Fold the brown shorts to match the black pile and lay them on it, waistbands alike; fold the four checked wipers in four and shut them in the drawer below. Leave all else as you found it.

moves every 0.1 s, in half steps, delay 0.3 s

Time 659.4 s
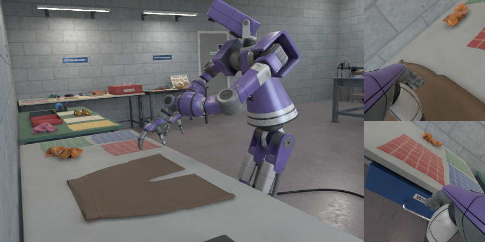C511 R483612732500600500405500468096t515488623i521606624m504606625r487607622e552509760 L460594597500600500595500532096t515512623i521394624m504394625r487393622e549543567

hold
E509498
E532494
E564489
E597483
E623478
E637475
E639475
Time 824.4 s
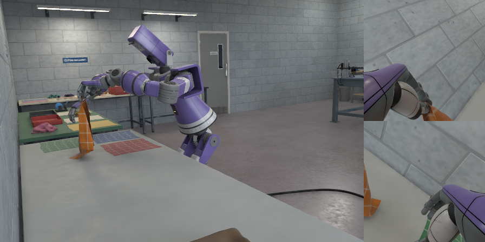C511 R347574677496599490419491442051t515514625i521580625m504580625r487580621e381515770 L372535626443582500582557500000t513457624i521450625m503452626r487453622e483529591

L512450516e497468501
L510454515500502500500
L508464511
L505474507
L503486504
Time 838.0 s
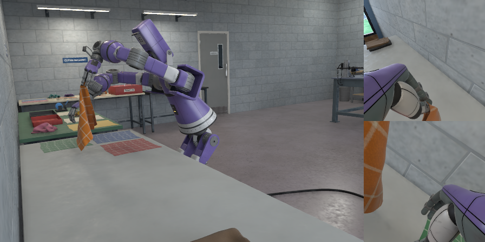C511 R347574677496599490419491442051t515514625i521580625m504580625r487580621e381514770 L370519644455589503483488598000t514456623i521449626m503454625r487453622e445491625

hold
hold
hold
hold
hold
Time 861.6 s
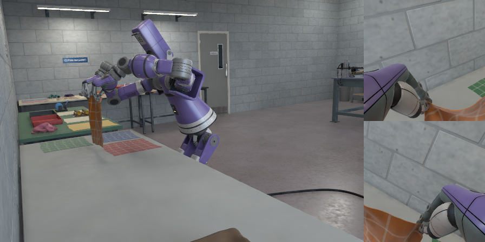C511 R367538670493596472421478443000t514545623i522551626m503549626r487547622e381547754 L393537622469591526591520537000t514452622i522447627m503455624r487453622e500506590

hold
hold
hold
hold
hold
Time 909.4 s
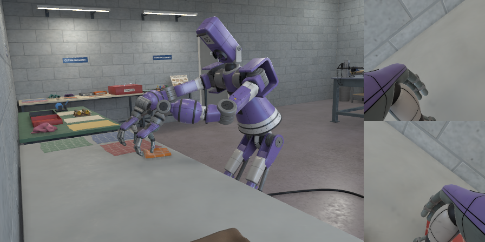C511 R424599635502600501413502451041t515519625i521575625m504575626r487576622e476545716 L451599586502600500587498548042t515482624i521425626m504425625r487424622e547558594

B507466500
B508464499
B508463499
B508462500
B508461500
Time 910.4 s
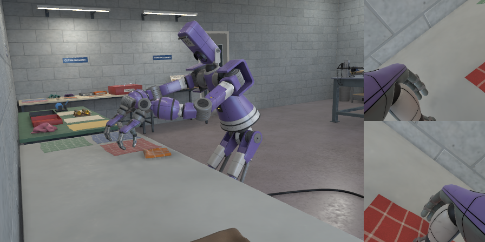C511 R398599666502600501413502451041t514519625i521575625m504575626r487576622e450545746 L425599616502600500588498548042t515482624i521425626m504425625r487424622e521558624

B507469499
B506471500
B506474500
B505477500
B504481499
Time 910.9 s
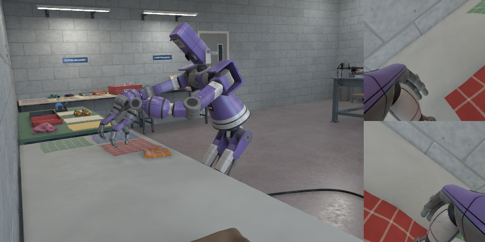C511 R386599680502600501413502451041t514519625i521575625m504575626r487576622e438545760 L413599630502600500588498548042t515482624i521425626m504425625r487424622e509558638

B503485500
B503488500
B502492500
B501496500
hold
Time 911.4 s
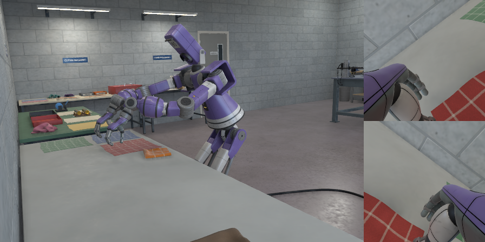C511 R379599687502600501413502451041t514519625i521575625m504575626r487576622e431545768 L406599638502600500588498548042t515482624i521425626m504425625r487424622e502558646

hold
hold
hold
hold
R496504498 L498504499
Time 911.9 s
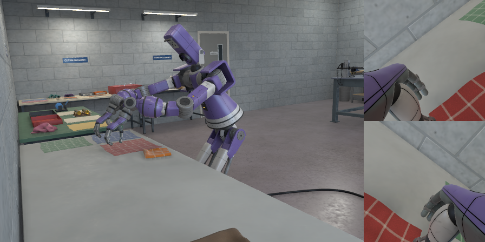C511 R378599688502600501413502451041t515519625i521575625m504575626r487576622e431545768 L405599638502600500588498548042t515482624i521425626m504425625r487424622e501558646

R490510497 L494510499
R487516495499498502500 L489516499500498500500
R483518493 L488520498499496502500
R482522495 L489524499
R487524495499498502500 L492526498499498502500
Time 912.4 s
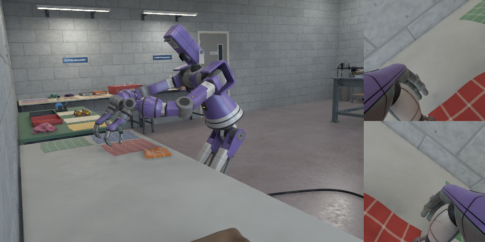C511 R377601687502600501413502451041t515519625i521575625m504575626r487576622e431545767 L404601638502600501587498549042t515482624i521425626m504425625r487424622e500558648

R491526495 L492526498
R495528497499498502500 L496528500499498502500
R498528499 L498528499
R499526502 L500526500
R500520500 L500520500
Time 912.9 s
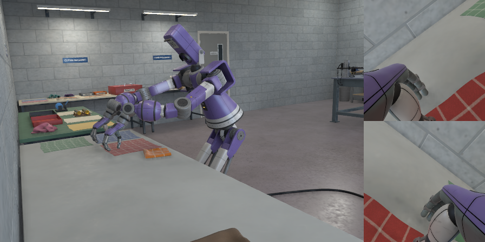C511 R373608686501600500414501449041t515519625i521575625m504575626r487576622e433548762 L402608638500600500586500550042t515482624i521425626m504425625r487424622e498559651

R500516500 L500516500
hold
hold
hold
hold
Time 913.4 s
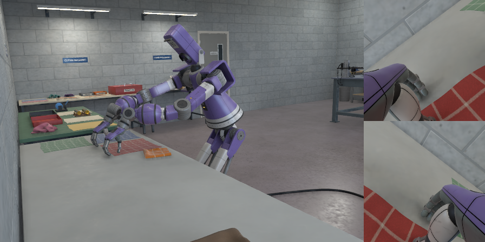C511 R373613686500600500414500449041t514519625i521575625m504575626r487576622e434550761 L402613638500600500586500551042t515482624i521425626m504425625r487424622e498561652

hold
L501500498
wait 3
R500502500
R500504500 L500504500
R500506500 L500506500
R500508500t501500499 L500506500
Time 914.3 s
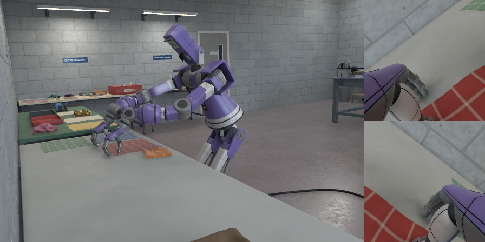C511 R373613686500600500414500449041t514519625i521575625m504575626r487576622e434550761 L402613638500600500586500551042t515482624i521425626m504425625r487424622e498561652

L500508500
hold
hold
Rm501500500
Lt501500500
hold
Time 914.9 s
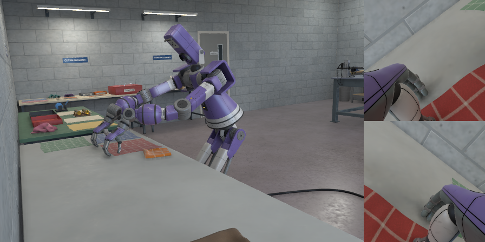C511 R373613686500600500414500449042t514518624i521575625m504575625r487576622e434551761 L402613638500600500586500551042t514481624i521425626m504425625r487424622e498561652

Rt501500501
Rr500496500 L503508499t501498500i500502500r500504500
R504508502t501507499i500496499m500498499r500494500 L504508500t501491499i500505499m500503499r500506500
R505508503t502516497i500491499m500495499r500494500 L504508502t502483497i499510498m500505499
R504508505t501502500i500499500m499498500r500499500 L504508502t503472492i499516496m500509498r500503500
R504506502t500501501i500498501m499496501r500499500 L504508500t502477493i500513497m500508498r500503500
R505506503t500499500i500499500m500499500r500497500 L506504501t501485495i500510498m500508499r500505500
R506506506t501510498i500493499m500497499r500496500 L505504503t501492497i500508498m500507499r500506500
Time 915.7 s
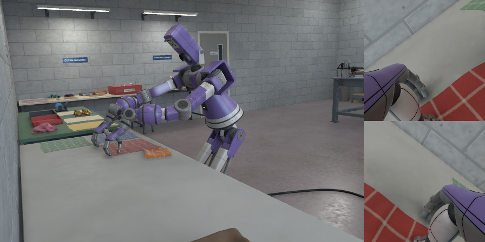C511 R374613686500600500414500449027t515528623i521569625m504572625r487569622e434551762 L402613638500600500586500551023t516469622i521433624m504429624r487430622e499562652

R506506506t502522493i500486496m500493498r500496500 L505504503t500496500i500506499m500505500r500506500
R504506505t502520494 L505504503i500506499m500504500r500505500
R505504503t502522490i500486495m501491497r500497500 L505506503t500498500r500504500
R505504503t502516493i500488496m501493498r500496500 L505508503t500496499i499507498m500503500r500504500
R504506502i499487496m500494499r500496500 L507508504t500498500i499506499r500504500
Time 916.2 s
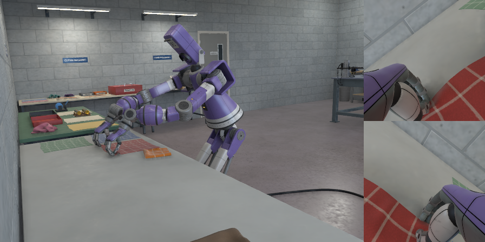C511 R375614687500600500414500449006t517542619i521559623m504566624r487565622e434551764 L404614639499600500586501551000t517452618i521443623m504440622r487438622e501563651

R504506502t501516493i499486496r500497500 L508508502t501492497i499509498m500503500
R505508503t502517492i499485495m500494498r500497500 L506508501i500510497r500502500
R506508506t502518491i499483494m500493498r500497500 L506508501t502484492i500515494m501505498r500502500
R506508506t502518491r500497500 L508510502m501504499r500502500
R506508506m501493498 L507508504t502489495i499513495r500502500
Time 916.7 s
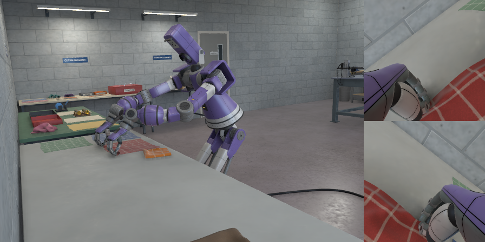C511 R376614688500600499414499449000t517546619i521559624m504560623r487560622e434552765 L405614639499600500586501551000t516452619i520443624m504444623r487444622e502564650

Rt502519490i500482493r500498500 L507508504t503485493i498516494m500504499
R504508505t502520490i500481493m501493497r500498500 Lt499509506i499501502m499499503r500505500
Lt499508506i500502501m499500503r500506500
Rm500492497 L504510497t500505504i501504501m500502502r500506500
Rt502521489i501480492r500499500 Lt500498501i500506499m500504500
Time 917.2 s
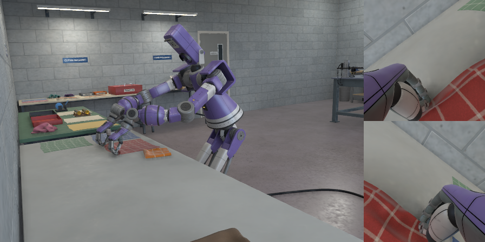C511 R377613688500600499414499449000t517546620i520559624m504559624r487556622e433552767 L406613640499600500586501551000t516450619i520444625m505447623r487446622e503565650

L503510499t500497500i500508498m500505500
R500508500t502521489r500499500 Li500508498m500505500
Ri498480492m500494497r500499500 Lt501489495i499510496m500503498
Rr500499500 Lt503475489i498518493m501506496
Rt502520489i497480492m501494498 Lt505465481i497523489m501510494
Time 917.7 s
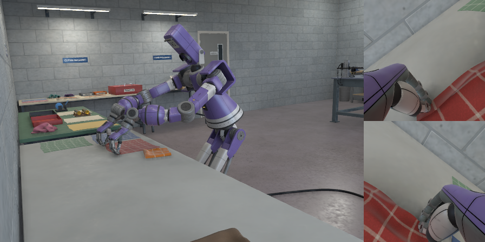C511 R378613689500600499414499449000t517547620i522559625m504556623r487555622e433552767 L406613640499600500586501551000t515456625i521446626m504450626r487453622e503564650

Rt502521489i498479492r500499500 Lm501509495
Lt506467482
Ri499479491m500493497r500499500
Rt502521489r500498500
hold
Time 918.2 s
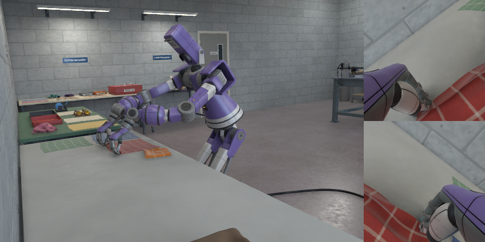C511 R378613689500600499414500449000t517548620i522558625m504555624r487553622e433552767 L406613640499600500586501551000t514452623i522449626m505451625r487453622e503564650

Ri497480491m501492496
R496508500 L498508499
R492508498m501491496 L493508496
R489506494t503519489m501491496 L489506494
R489506494r500499500 L488506493
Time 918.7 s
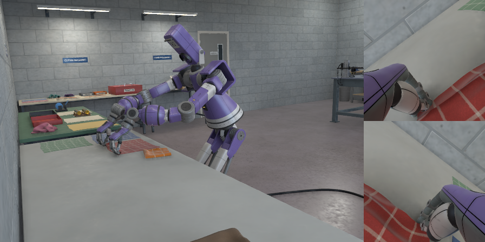C511 R378613688500600499414500449000t516551619i523556625m503556624r487551622e433552767 L406613640499600500586501551000t514452623i522449626m505451625r487453622e503564650

R489506494t503520489 L488504493
R489504496 L489504494
R487504495 L489504494
R488504493i495480491 L488504493
R489506494m501490496 L489504492
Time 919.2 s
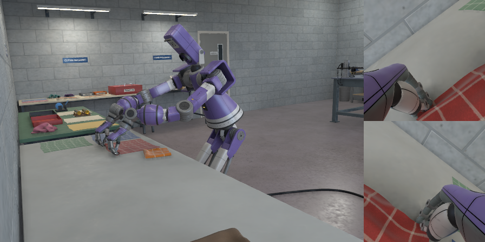C511 R375613687500600500414500449000t516551619i524556625m503556625r487550622e434551764 L404613639500600500586500551000t514452623i522449626m505451625r487453622e500563651

R489504494 L489504494
R491504495t503521488r500499500 L491504495
R494506499i495480491
hold
hold
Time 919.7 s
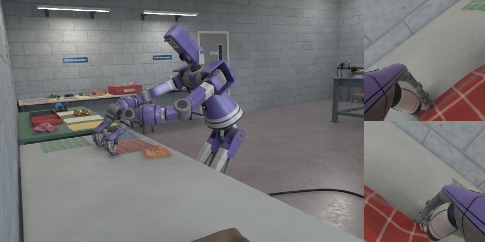C511 R373613686500600500414500449000t516550620i524555625m503555625r487550622e435551760 L401613637500600500586500551000t514452623i522449626m505451625r487453622e497561653

Rm502490495
Rt504521488 Lt505470483i497521490
Rt503513494i498485494m501493497r500502500 Lt503480490i497515493m500505497r500497500
R497502501t501497501i499496498m500499499r500506500 L498500499t502496497i499505497m499500499r500495500
R497500501t500487504i500502499m500502500r500508500 L499498497t501511501i501494500m499492501r500490500
Rt500485504m501502500 L499496497t501506501i502501499m499496500r500495500
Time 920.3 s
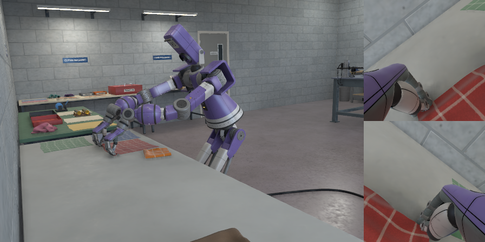C511 R372613686500600500414500449000t515550620i521555626m504555625r487550622e435551759 L401613637500600500586500551000t514452624i520447626m505451625r487453622e497561653

R500496500t500482504i499503499m501505500r500506500 L498494499t500511501i501495499m500492500r500493500
R500492500m500504500 L499492502500498500500t500505500i500498499m500497500r500497500
R500492500t500490501i500506501m500505500r500506500 L499492502t500508500i500492500m500493500r500493500
R500492500501500503500t500498500i500503501r500503500 L500492500t500503500i500497500m500497500r500497500
R500492500t500496500i500507500m500507500r500507500 L500494500t500508500i500493500m500493500r500493500
